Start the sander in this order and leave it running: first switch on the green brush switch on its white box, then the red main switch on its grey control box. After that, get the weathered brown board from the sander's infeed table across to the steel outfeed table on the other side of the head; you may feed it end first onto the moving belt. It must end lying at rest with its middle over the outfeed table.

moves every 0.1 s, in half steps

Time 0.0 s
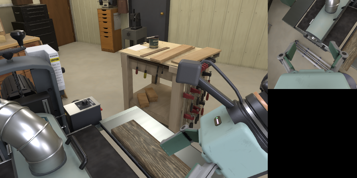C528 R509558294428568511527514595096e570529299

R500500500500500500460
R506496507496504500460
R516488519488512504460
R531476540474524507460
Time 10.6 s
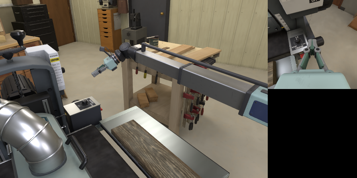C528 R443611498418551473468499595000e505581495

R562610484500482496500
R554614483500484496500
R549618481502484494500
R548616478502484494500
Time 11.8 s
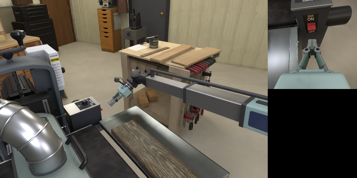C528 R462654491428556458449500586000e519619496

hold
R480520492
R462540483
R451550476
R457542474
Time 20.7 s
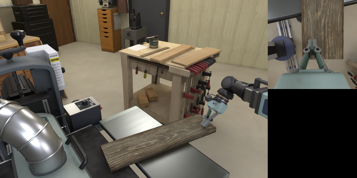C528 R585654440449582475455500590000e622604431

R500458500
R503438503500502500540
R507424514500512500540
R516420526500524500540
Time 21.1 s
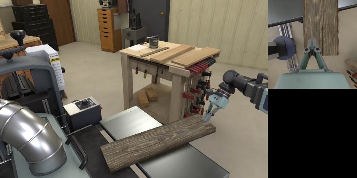C528 R586644440449582476457500590001e622597430

R522420537499536502540
R523422544499542502540
R523428544499540502540
R523434539500536500540
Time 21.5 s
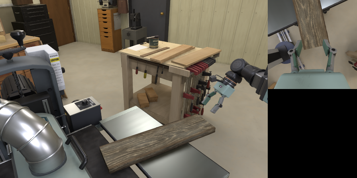C528 R590630447444582487478500598076e628586430

R518450531500528500520
R513464522500520500500
R506482513500512500500
hold
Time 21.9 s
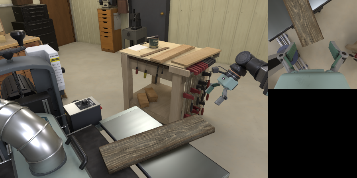C528 R592623452443582495492500600096e630580430

hold
hold
hold
hold
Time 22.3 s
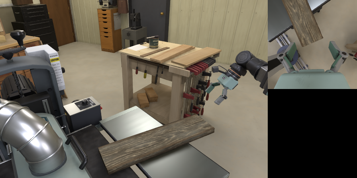C528 R592623452443582496492500600096e630580430

hold
hold
hold
hold
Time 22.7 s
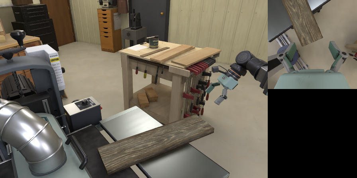C528 R592623452443582496492500600096e630580430

hold
hold
hold
hold
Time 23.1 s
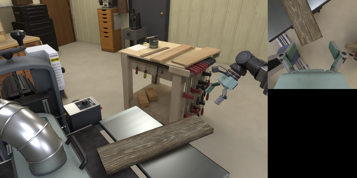C528 R592623452443582496492500600096e630580430

hold
hold
hold
hold
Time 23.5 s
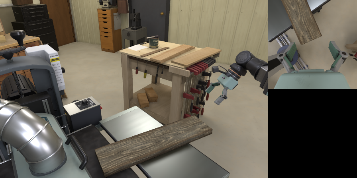C528 R592623452443582496492500600096e630580430

hold
hold
hold
hold
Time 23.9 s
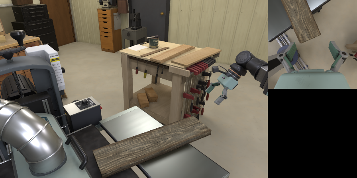C528 R592623452443582496492500600096e630580430

hold
hold
hold
hold
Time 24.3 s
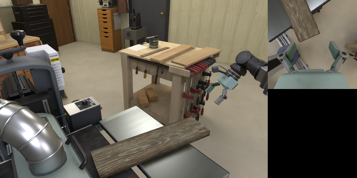C528 R592623452443582496492500600096e630580430

hold
hold
hold
hold
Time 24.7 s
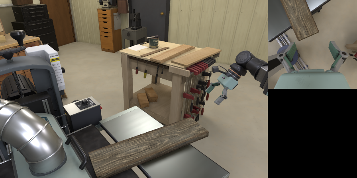C528 R592623452443582496492500600096e630580430

hold
hold
hold
hold
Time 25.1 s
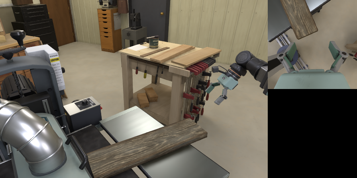C528 R592623452443582496492500600096e630580430

hold
hold
hold
hold
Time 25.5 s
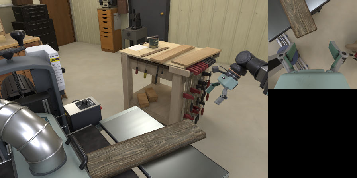C528 R592623452443582496492500600096e630580430

hold
hold
hold
hold
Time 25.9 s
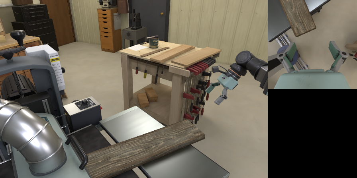C528 R592623452443582496492500600096e630580430

hold
hold
hold
hold
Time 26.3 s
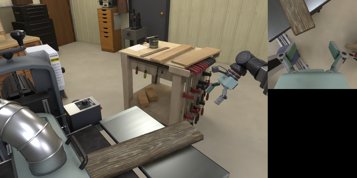C528 R592623452443582496492500600096e630580430

hold
hold
hold
hold
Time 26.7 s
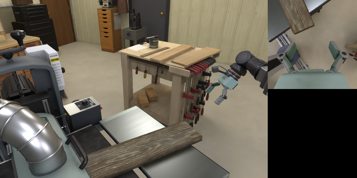C528 R592623452443582496492500600096e630580430

hold
hold
hold
hold
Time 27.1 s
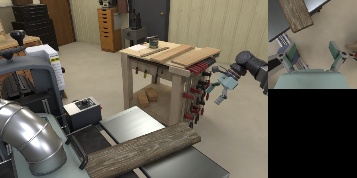C528 R592623452443582496492500600096e630580430

hold
hold
hold
hold
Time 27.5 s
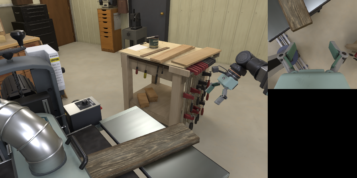C528 R592623452443582496492500600096e630580430

hold
hold
hold
hold
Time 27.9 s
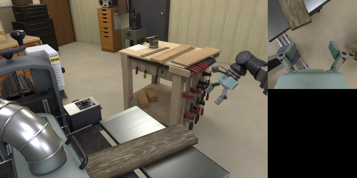C528 R592623452443582496492500600096e630580430

hold
hold
hold
hold
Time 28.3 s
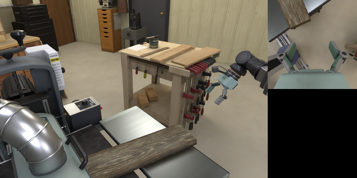C528 R592623452443582496492500600096e630580430

hold
hold
hold
hold
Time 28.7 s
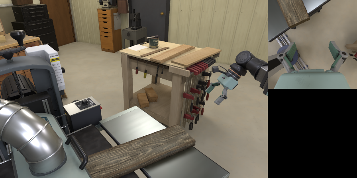C528 R592623452443582496492500600096e630580430

hold
hold
hold
hold
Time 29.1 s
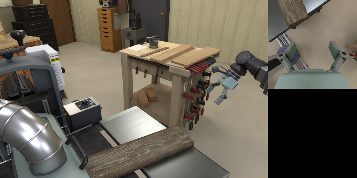C528 R592623452443582496492500600096e630580430

hold
hold
hold
hold
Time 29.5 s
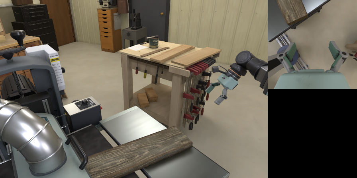C528 R592623452443582496492500600096e630580430

hold
hold
hold
hold
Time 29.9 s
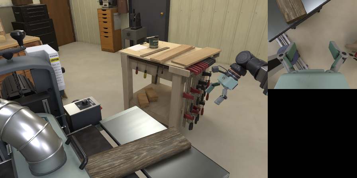C528 R592623452443582496492500600096e630580430

hold
hold
hold
hold
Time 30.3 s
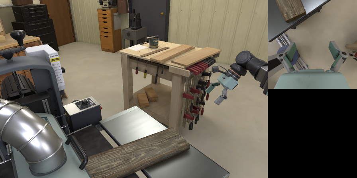C528 R592623452443582496492500600096e630580430

hold
hold
hold
hold
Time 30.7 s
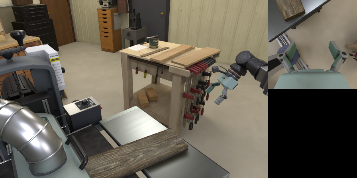C528 R592623452443582496492500600096e630580430

hold
hold
hold
hold
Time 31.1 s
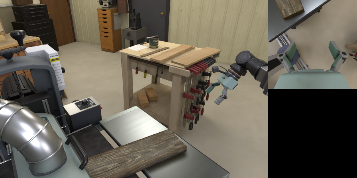C528 R592623452443582496492500600096e630580430

hold
hold
hold
hold
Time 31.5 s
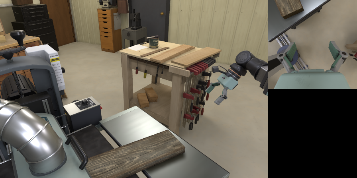C528 R592623452443582496492500600096e630580430

hold
hold
hold
hold
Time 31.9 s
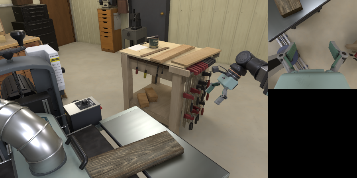C528 R592623452443582496492500600096e630580430

hold
hold
hold
hold
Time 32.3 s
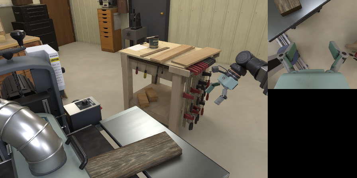C528 R592623452443582496492500600096e630580430

hold
hold
hold
hold
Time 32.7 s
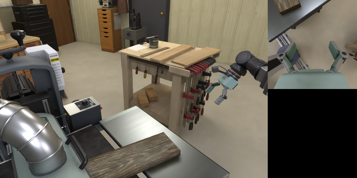C528 R592623452443582496492500600096e630580430

hold
hold
hold
hold
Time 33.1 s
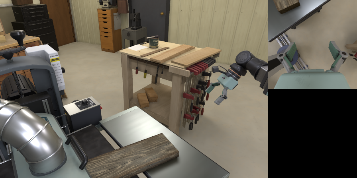C528 R592623452443582496492500600096e630580430

hold
hold
hold
hold
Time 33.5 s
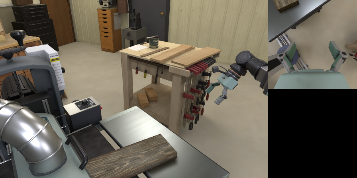C528 R592623452443582496492500600096e630580430

hold
hold
hold
hold
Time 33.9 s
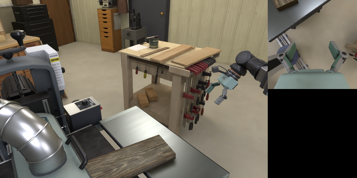C528 R592623452443582496492500600096e630580430

hold
hold
hold
hold
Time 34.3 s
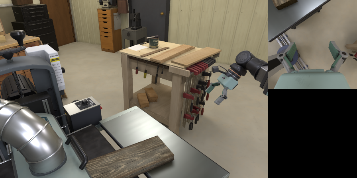C528 R592623452443582496492500600096e630580430

hold
hold
hold
hold
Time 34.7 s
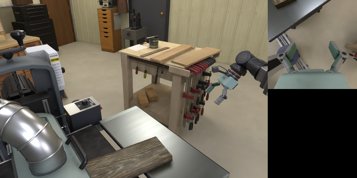C528 R592623452443582496492500600096e630580430

hold
hold
hold
hold
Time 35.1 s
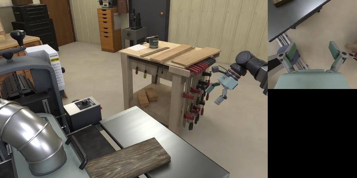C528 R592623452443582496492500600096e630580430

hold
hold
hold
hold
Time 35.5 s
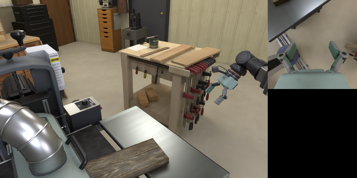C528 R592623452443582496492500600096e630580430

hold
hold
hold
hold
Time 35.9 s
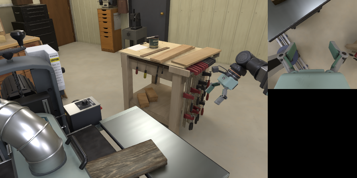C528 R592623452443582496492500600096e630580430

hold
hold
hold
hold
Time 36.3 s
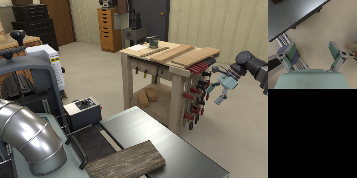C528 R592623452443582496492500600096e630580430

hold
hold
hold
hold
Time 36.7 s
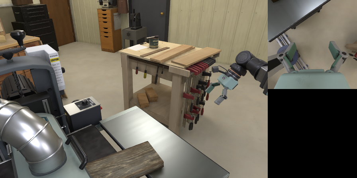C528 R592623452443582496492500600096e630580430

hold
hold
hold
hold
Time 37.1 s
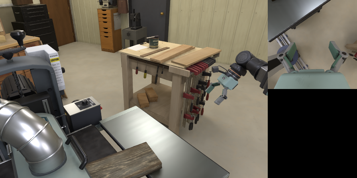C528 R592623452443582496492500600096e630580430

hold
hold
hold
hold
